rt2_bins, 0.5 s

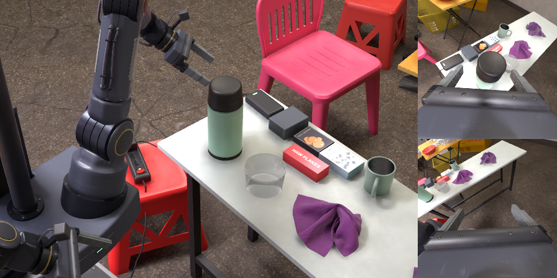R 396 -83 938, 41 69 -59, 80 -58 -13, 110. L 48 573 893, 65 43 -62, 60 -80 7, 110. Camera 1105 -561 1979, -52 56 -65, 74 67 -1

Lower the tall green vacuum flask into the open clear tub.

0 128 128 128 128 128 128 0 118 94 84 155 108 144 0
